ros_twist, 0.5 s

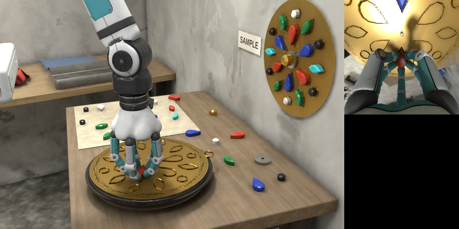R 406 -248 63, 1 0 -100, 7 -100 0, 26, tips 0 -23 147, 20 -6 147, 11 15 147, -13 18 148, -19 -7 147. Base. Camera 258 -916 470, 30 88 -38, 94 -33 -3

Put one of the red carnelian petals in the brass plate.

twist: {linear: {x: 0.001, y: -0.002, z: -0.010}, angular: {x: 0.00, y: -0.01, z: 0.02}}
gripper: {position: 0.027}
thumb: {thumb_x: 0.000, thumb_y: -0.017, thumb_z: 0.007}
index: {index_x: 0.021, index_y: 0.002, index_z: 0.007}
middle: {middle_x: 0.012, middle_y: 0.016, middle_z: 0.009}
ring: {ring_x: -0.011, ring_y: 0.020, ring_z: 0.008}
little: {little_x: -0.017, little_y: -0.010, little_z: 0.008}
cmd_vel: {linear: {x: 0.000, y: 0.000}, angular: {z: 0.000}}
